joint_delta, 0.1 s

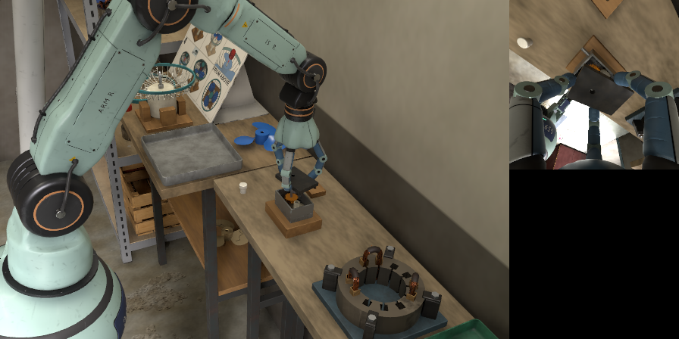R joints -19 20 101 -4 51 85, 447 158 968, -1 0 -100, 45 -89 0, 60, tips 0 -36 146, 33 20 146, -34 19 146. Torso joints 255. Base. Camera 143 -825 1659, 18 81 -55, 98 -20 2

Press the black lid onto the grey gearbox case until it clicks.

R501500500502500626485t500506499i489495497m512495497
